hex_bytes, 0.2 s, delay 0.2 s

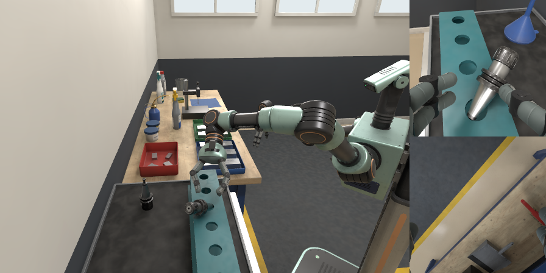R 374 753 1465, 0 100 0, -64 0 -77, 126, tips 0 -75 146, 12 74 147, -12 74 147. L 13 477 608, -11 60 -79, -99 1 15, 46, tips 0 32 145, 12 -30 146, -12 -32 147. Camera 1594, 0 44 90, 100 0 0

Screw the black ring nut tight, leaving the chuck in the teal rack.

80080080080080080000080080080080080080080080080086C8308147D17378CE8F3800800800800800800800800800
